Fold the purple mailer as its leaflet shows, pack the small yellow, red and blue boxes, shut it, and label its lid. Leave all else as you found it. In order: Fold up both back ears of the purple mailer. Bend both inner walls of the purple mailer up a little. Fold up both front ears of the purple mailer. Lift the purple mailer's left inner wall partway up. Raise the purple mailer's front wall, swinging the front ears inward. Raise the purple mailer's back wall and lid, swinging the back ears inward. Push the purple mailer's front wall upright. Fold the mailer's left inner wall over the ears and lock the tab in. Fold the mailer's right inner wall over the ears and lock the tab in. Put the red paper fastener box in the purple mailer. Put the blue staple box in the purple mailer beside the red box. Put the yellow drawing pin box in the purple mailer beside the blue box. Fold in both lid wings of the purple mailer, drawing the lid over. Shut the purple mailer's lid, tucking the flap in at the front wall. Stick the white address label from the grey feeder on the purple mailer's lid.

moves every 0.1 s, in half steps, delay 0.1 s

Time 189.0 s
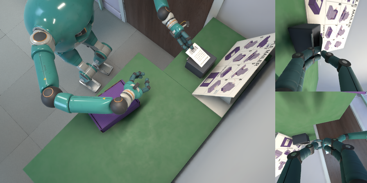C571 R500753355543553573423479561014t500484645i512515646m488515647e402729326 L562761401557517419510401487000t500507645i512493646m488493646e514766519

L510456492e510466490
L507466495
L502478498
L500488498
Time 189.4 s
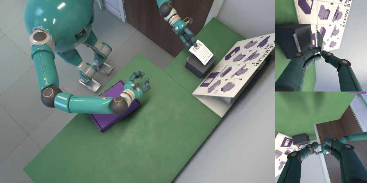C571 R500753355543553573423479561014t500484645i512515646m488515647e402729326 L564752399557517420510401486000t500507645i512493646m488493647e515761517

hold
hold
R486490489500504500500 L476492500498504500500
R471478479500506500500 L445486499498508500500
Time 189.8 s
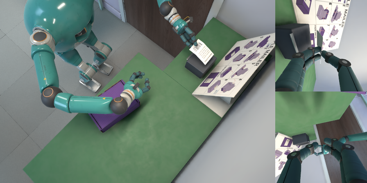C571 R500752355543553573424479561014t500484645i512515646m488515647e400728326 L563751399557517419510401487000t500507645i512493646m488493647e515760517

R455466468500510500500 L417478496500512500500
R446460462500512500500 L401474495500514500500e500484512
R442456460500514500500 L394470494500516500500
R444458462500514500500 L392470493500518500500
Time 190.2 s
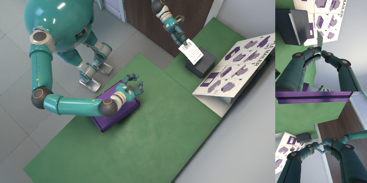C571 R490745348550553569429479567014t500484645i512515646m488515647e387725323 L544746398549516414508401486000t500507645i512493646m488493647e515758520

R457468468500510500500 L394472494500518500500
R471478479500506500500 L397474494500516500500e504484490
R486488489 L417478496500512500500
L444486496502510500500
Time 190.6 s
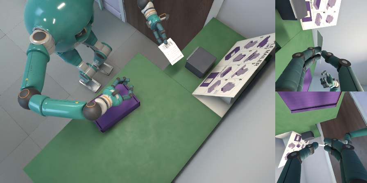C571 R482738342555553565434479572014t500484645i512515646m488515647e379723323 L521739397538516409506401486000t500507645i512493646m488493647e516756518

L470492497
hold
L500500500
hold
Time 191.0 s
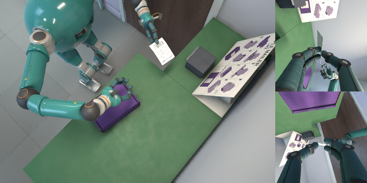C571 R482738341554553565434479572014t500484645i512515646m488515647e379723323 L515738396535517408506401485000t500507645i512493646m488493647e516755517

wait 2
B500499500
B499497501
B498494503
B496490505
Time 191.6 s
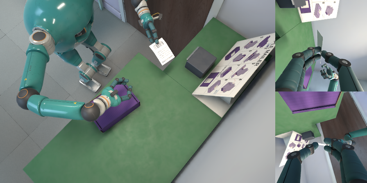C571 R481738341554553565433479572014t500484645i512515646m488515647e379723322 L515738396535517408506401485000t500507645i512493646m488493647e515755517

B495487506
B494484508
B493482510
B492479511
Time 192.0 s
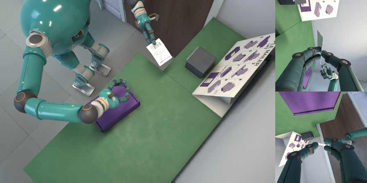C571 R478738339552553567432479570014t500484645i512515646m488515647e376723318 L511738395538517409507401485000t500507645i512493646m488493647e508755516

B491476512
B490473513
B490471514
B489469515
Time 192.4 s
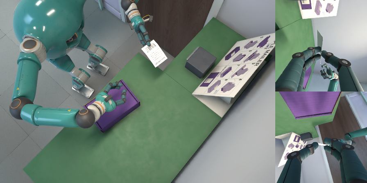C571 R473738335550553569429479567014t500484645i512515646m488515647e372723310 L504738392541517410507401485000t500507645i512493646m488493647e496755513

B488467516
Lm500503498 B488465517
B487464518
B487463519
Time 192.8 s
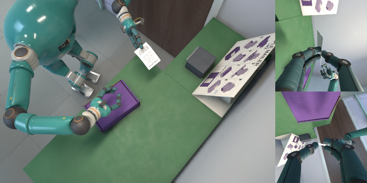C571 R467738330546553571426479563014t500484645i512515646m488515647e368723299 L495738389546517413508401485000t500507645i512493646m488494646e481755509

B486462519
B486461519
B486461519
B486461519
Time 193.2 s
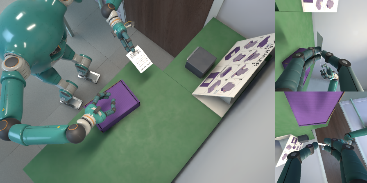C571 R461738324542553574422479559014t500484645i512515646m488515647e363723287 L484738384551517415509401486000t500507645i512493646m488493646e464755503

B486461520
B486462520
B487463519
B487464518
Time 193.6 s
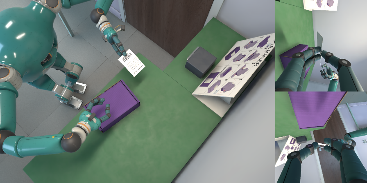C571 R455738318537553576419479554014t500484645i512515646m488515647e360723276 L475738379556517419510401487000t500507645i512493646m488493646e447755497

B487464517
B488466517
B488468516
B489470515
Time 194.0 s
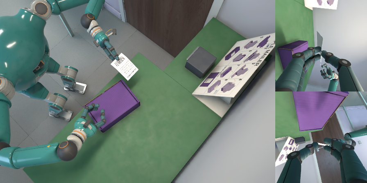C571 R450738312533553578416479550014t500484645i512515646m488515647e357723265 L467738374560517422510401487000t500507645i512493646m488493646e432755490

B490472514
B491475513
B492477511
B493479510
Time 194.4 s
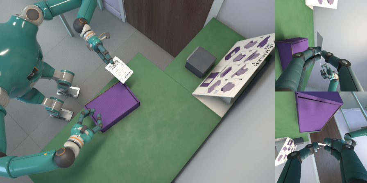C571 R446738307530553579414479546014t500484645i512515646m488515647e356723256 L461738370563517424511401487000t500507645i512493646m488493646e422755484

Lt500496498m500502500 B493483508
B494486507
R500500502 B496489506
B497492504
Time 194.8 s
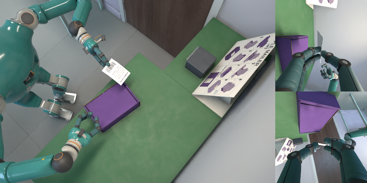C571 R444738304529553580413479545014t500484645i512515646m488515647e355723252 L457738368565517426511401488000t500507645i512493646m488493647e417755481

B498495502
hold
hold
hold
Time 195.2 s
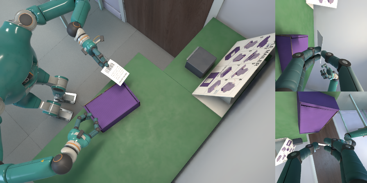C571 R444738303528553580413479544014t500484645i512515646m488515647e354723250 L456738367565517426511401488000t500507645i512493646m488493647e415755480

hold
hold
R507504505489496496500 L498508489500502500500
R516508511475494492500 L496516477500506500500
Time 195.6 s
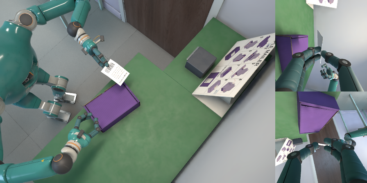C571 R444738303528554580413480544014t500484645i512515646m488515647e354723250 L456738367565517426511401488000t500507645i512493646m488493647e415755480

R526510517462490485500 L492524466500510500500
R529512519452488482500 L489526458500512500500
R530514524449488479500 L488526453500512500500
R530514524449488477500 L486526451502514500500e513514472
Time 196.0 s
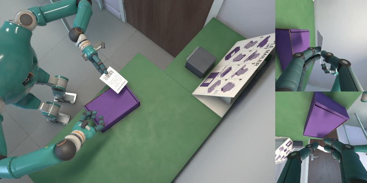C571 R449741307530572563408503539014t500484645i512515646m488515647e360719254 L454743358559517421510401487000t500507645i512493646m488493647e417759476

R531514522451488475500 L486526451500514500500e511514469
R528514523451488475500 L486526451500512500500e510520467
R528516523451488477500 L486528453500512500500e508520467
R530516524451488477500 L486528453500514500500e507516469
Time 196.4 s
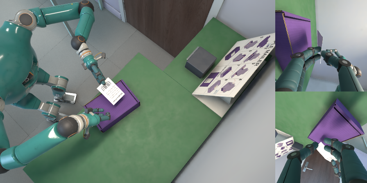C571 R457746312541585533409535521014t500484645i512515646m488515647e368713261 L451750346550517415509401486000t500507645i512493646m488493647e420764467

R531518522451488475500 L486526453500514500500e507514469
R529516521454488474500 L488524453500514500500e507514469
R522512516463490479500 L490520464500510500500e506508477
R514510511476494486500 L492514476500506500500e503506484
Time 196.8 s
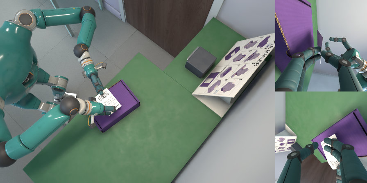C571 R463749315553584511415553500014t500484645i512515646m488515647e371711266 L448755337542517411507401485000t500507645i512493646m488493647e421767461

R507504505487496492500 L496506487
R502502502
hold
hold
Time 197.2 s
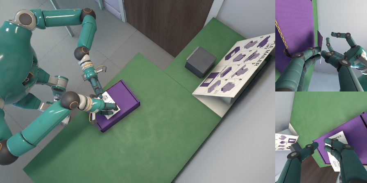C571 R464750316557582505418557493014t500484645i512515646m488515647e373710267 L447756335541517410507401485000t500507645i512493646m488493647e421768459

hold
hold
hold
L502500502
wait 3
R500504500 L500506500499500506500
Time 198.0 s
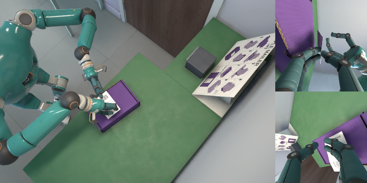C571 R464750316557582505418557493014t500484645i512515646m488515647e373710267 L447756335541517410507401485000t500507645i512493646m488493647e421768459

R500508500500502498500 L500510500500500510500
R498516502 L500512500508500514500
R497520504 L502512500518500515500
R497526504 L502510498524500516500
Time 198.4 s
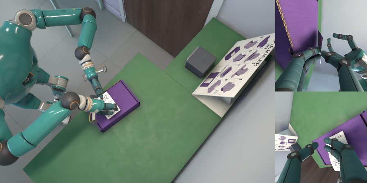C571 R464752316557582504418558494014t500484645i512515646m488515647e373710267 L447758335539523411515403481000t500507645i512493646m488493647e422767459

R495530505 L500510498525500519500
R495530505 L500510498525500519500
R497528506 L500510498527502519500e514442480
R497528506e502504500 L500506498525502519500
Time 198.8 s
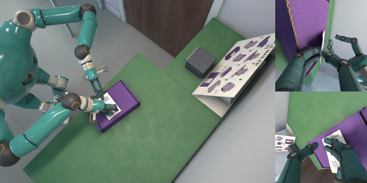C571 R463759318557582504418558494014t500484645i512515646m488515647e373713266 L447762335533548419529413461000t500507645i512493646m488493647e426753455

R497528504e502502500 L502502498522500516500
R497524504 L500502498512500510500t500496499m500503499
R498522502 L500500500506500503500
R500516502 L500502500
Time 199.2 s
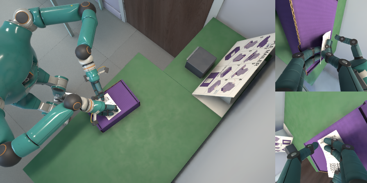C571 R463765318557582504418558494014t500484645i512515646m488515647e373714266 L448763335529559424536420452000t500507645i512493646m488493647e427747452

R500510500
L500500500
Ri500502501
Rm500502500
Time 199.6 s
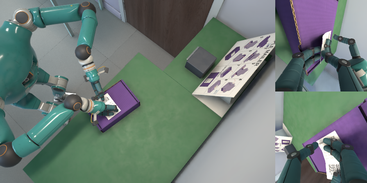C571 R463765318558582505419558494012t500484645i512513646m488513646e373714266 L448763335529559424535420452000t500507645i512493646m488493647e427747452

Ri500503501
Rm500503500 Lt500497499i500502500
Ri500504502m500503501 Lt500499500i500501500m500501500
Rm500504501 Lt500501500i500499500m500499500
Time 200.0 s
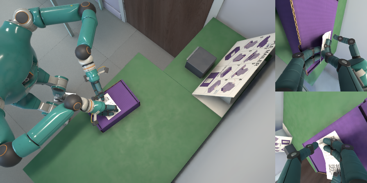C571 R463765318558582505419558494012t500484645i512513646m488513646e374714266 L448763335529559424535420452000t500507646i512492647m488493647e427747452

Ri500505502 Lt500502500i500498500m500498500
Ri500505502 Lt500504500i500497500m500496500
Lt500505500i500496500m500495500
Ri500506502m500504501 Lt500506500i500495500m500494500
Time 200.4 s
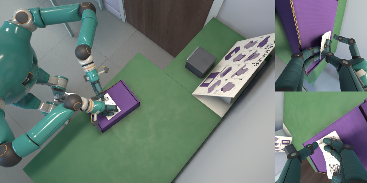C571 R463765318558582504419558494013t500484645i512513646m488514646e374714266 L448763335529559424535420452004t500511646i512489647m488490647e427747452

Li500495500m500494500
Li500497500m500495499
Ri500506502 Lm500497499
Rm500504501 L498498502t500502500i500499500m500497499
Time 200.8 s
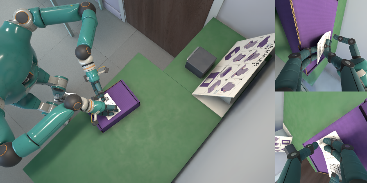C571 R463765318558582505419558494013t500484645i512514646m488515646e374714266 L448763335529559424535420452014t500515646i512485647m488484647e427747451

Ri500507503m500504502 L490496512m500498499
L481494527t500503500i500498499m500497499
Rm500503502 L473492540m500498499
L473490548
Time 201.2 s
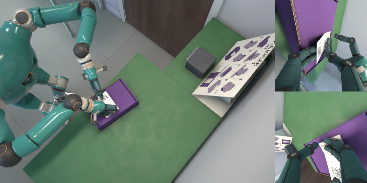C571 R463765319558582505419558494014t500484645i512515647m488515647e374714266 L444762339529558424535420452018t500517646i512483647m488481647e426747456

L503492551508504501500m500500499
R501508496 L544494550516510501500
R503498496 L571494547522512502500i500501500m500501500
R500486498i500507501 L583496539526514502500
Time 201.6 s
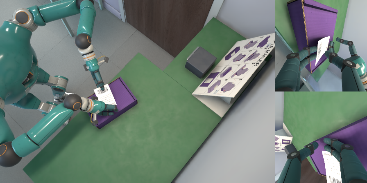C571 R463764319557582505419558494015t500484645i512515648m488516648e374714266 L451760350525566429533425442019t500518646i512483646m488481646e424743463

R495474505m500501500 L585500503526514500500m500501501
R489470516i500500499m500498499 L583506466524514500500m500501501
R481486525i500496499 L579510445524514500500
R476504530i500495499m500498499 L571512443524512500500m500502500
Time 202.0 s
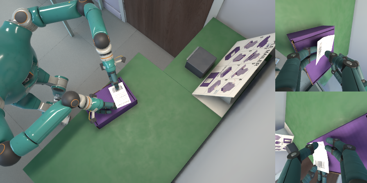C571 R460760322557582504418558494016t500484645i512519648m488516647e373712267 L469761346516579440526438426018t500518646i512483646m488482647e428738445

R481518525i500496499 L548522458516506499500
R489526516 L526530478509502497500
R495528507 L511526494
R497522504 L504518499
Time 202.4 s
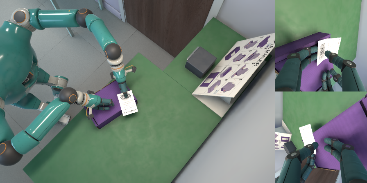C571 R458764326558582504419558494014t500484645i512516647m488515647e374713267 L476765340515583446523444420016t500518646i512485646m488485646e428737433

R500512500 Li500497501m500498501
R502508498e500496502 Li500495502m500497502
L503514496500500500500m500496502
R504506499i500503501 Li500494503m500495503
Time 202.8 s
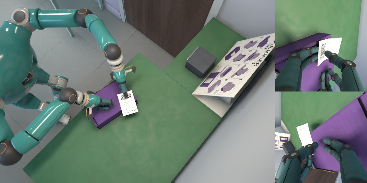C571 R457765326558582504419558494012t500484645i512513646m488514646e374713267 L476766341515583447523444420014t500518646i512487645m488486645e428737433

Li500493503m500494502
Ri500504502m500503501 L503508496
L501500494i500492503m500493502
L501498494496500499500m500493502
Ri500505502m500503501 L501498496488500498500i500493502
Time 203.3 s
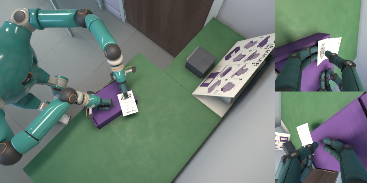C571 R457765326558582504419558494012t500484645i512513646m488514646e374713267 L476765340515583446523444420018t500518646i512483647m488483647e428737432

L500498500479500494500i500495501
Rm500503501 L500498502473500493500
Ri500506502 L500498502469500493500i500498500
L500498500469500491500i500500499m500501500
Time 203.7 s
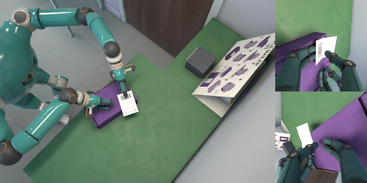C571 R457765326558582504419558494013t500484645i512513646m488514646e374713267 L476763340518573434520431430022t500518646i512479648m488479648e428743442

Rm500504501 L500498502469500491500
Ri500506502 L502500502471500493500i500502499m500503499
Ri500507502 L502500502481500495500i500502500
L500502500490500498500i500502500m500503499
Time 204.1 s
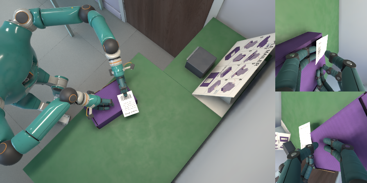C571 R457765326558582504419558494013t500484645i512514646m488515646e374713267 L476762340523555420515417447020t500518646i512481647m488481647e427751450

Li500502500
Ri500507502
Ri500507503m500503502
Lm500501500
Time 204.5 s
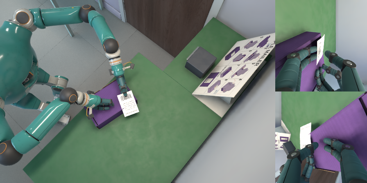C571 R457765326558582504419558494013t500484645i512514646m488515646e374713267 L476762340523553419515415449018t500518646i512483647m488483647e427752450

Lm500501499
Rm500503501
L502500498
hold
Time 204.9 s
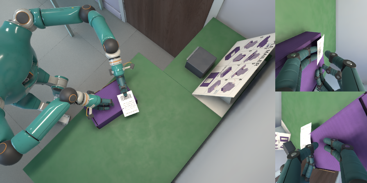C571 R457765326558582504419558494013t500484645i512514647m488515647e374713267 L476763340523553419515415449018t500518646i512483647m488484646e427752450

Ri500508502 L502502498
L502502500
Lm500500501
Lm500499501
